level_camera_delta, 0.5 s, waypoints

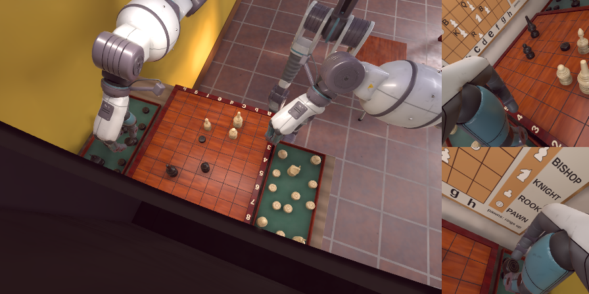R -292 571 260, -10 99 5, -52 -1 -85, 12, tips 22 36 153, 24 80 155, 9 55 85. L 176 620 298, -1 100 -1, 78 1 63, 15, tips 21 -34 154, 23 -83 154, 9 -54 93. Base. Camera 754, -1 93 38, 100 1 0

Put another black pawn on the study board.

R637525475501497499488t500503499i500497500m500500500 L618531462500506500501t500500499i500501500m500500500 B500500500
